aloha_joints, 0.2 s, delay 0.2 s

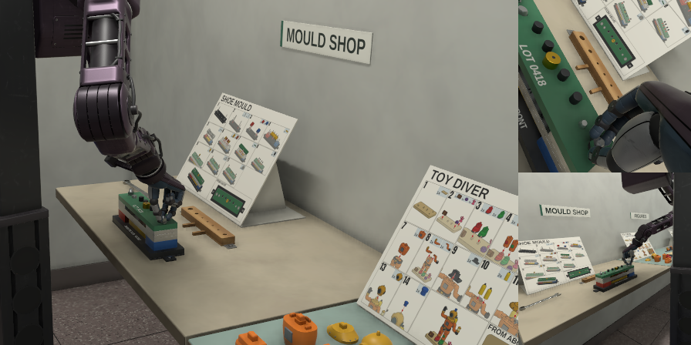R joints -39 40 -28 124 -20 -42 50, 197 -157 88, 0 1 -100, 98 20 0, 6, tips 11 28 104, 20 45 104, 5 47 105, -8 34 49, -18 33 44. Torso joints 853. Base. Camera -674 -1326 594, 68 68 -27, 72 -70 4
[-0.689, 0.697, -0.494, 2.164, -0.358, -0.734, 0.864, 0.07, 0.011, 0.028, 0.104, 0.020, 0.045, 0.104, 0.005, 0.047, 0.105, -0.008, 0.034, 0.049, -0.018, 0.033, 0.044, 0.853, 0.000, 0.000, 0.000]

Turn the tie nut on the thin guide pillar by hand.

[-0.764, 0.415, -0.386, 2.169, -0.558, -0.907, 1.032, 0.00, 0.014, 0.039, 0.100, 0.019, 0.042, 0.103, 0.005, 0.042, 0.103, -0.009, 0.035, 0.048, -0.018, 0.034, 0.043, 0.852, 0.000, 0.000, 0.000]
